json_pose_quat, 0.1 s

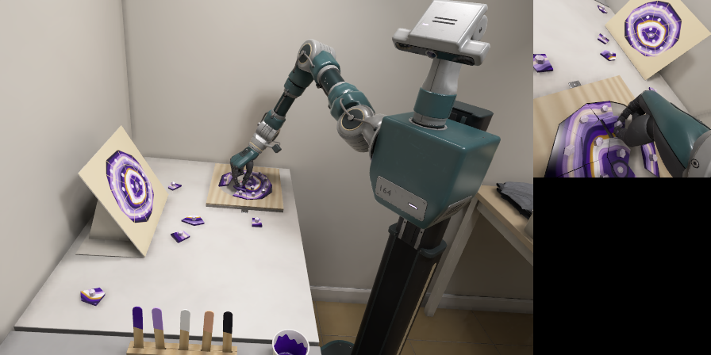R 127 -602 842, 0 0 -100, 99 -11 0, 0, tips 15 37 124, 16 59 125, 7 45 62, -10 43 56, -22 42 51. Base. Camera 805 391 1512, -55 -69 -47, -81 58 10
{"arm": {"position": [0.127, -0.602, 0.842], "rotation": [0.000, -0.744, -0.668, -0.002], "gripper": 0.000, "thumb": [0.015, 0.037, 0.124], "index": [0.016, 0.059, 0.125], "middle": [0.007, 0.045, 0.062], "ring": [-0.010, 0.043, 0.056], "little": [-0.022, 0.042, 0.051]}, "base": [0.000, 0.000, 0.000]}

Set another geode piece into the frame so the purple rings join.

{"arm": {"position": [0.127, -0.600, 0.836], "rotation": [0.004, -0.748, -0.663, 0.001], "thumb": [0.017, 0.048, 0.120], "index": [0.018, 0.048, 0.121], "little": [-0.021, 0.041, 0.051]}}
